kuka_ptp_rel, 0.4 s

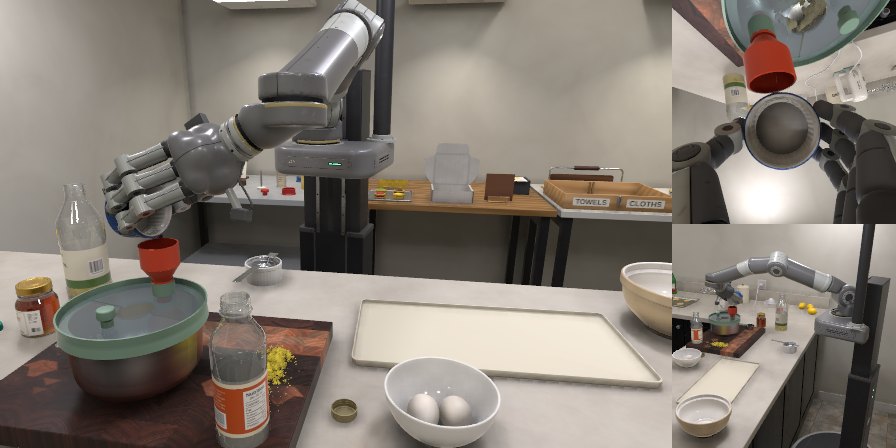R joints -38 63 -37 61 -50 88 8, 761 13 280, 11 -83 -54, 97 -3 24, 82, tips 0 -55 176, 30 43 178, 0 50 178, -30 41 178. Torso joints 930. Base. Camera 1283 507 445, -90 -33 -28, -35 94 0

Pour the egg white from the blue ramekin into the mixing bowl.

PTP_REL {A1 14.67, A2 -14.07, A3 12.60, A4 7.00, A5 18.30, A6 -12.08, A7 -7.42}
GRIP(67.1)
